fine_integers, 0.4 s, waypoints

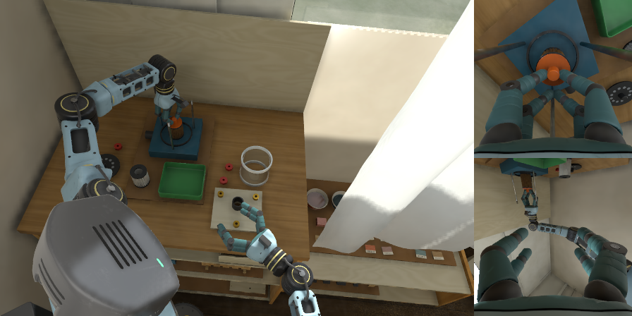R 356 147 220, -25 97 0, -97 -25 0, 72, tips 19 -44 131, 19 44 131, -19 44 131, -19 -44 131. L 380 636 139, 0 0 -100, -90 -43 0, 14, tips 19 16 131, 19 -15 132, -19 -5 132, -19 7 132. Base. Camera 137 -150 1052, 33 46 -82, 86 -51 5
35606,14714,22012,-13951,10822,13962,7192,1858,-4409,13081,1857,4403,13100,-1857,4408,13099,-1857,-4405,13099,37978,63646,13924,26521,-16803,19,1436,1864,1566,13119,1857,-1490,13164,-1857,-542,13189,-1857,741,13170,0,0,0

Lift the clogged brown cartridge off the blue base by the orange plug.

35597,14690,22016,-13952,10823,13961,7237,1858,-4427,13080,1857,4436,13098,-1857,4436,13098,-1857,-4435,13098,37937,63687,15469,26525,-16805,13,0,1864,-1028,11677,1857,2342,10638,-1857,3065,10330,-1857,-2738,10505,0,0,-2
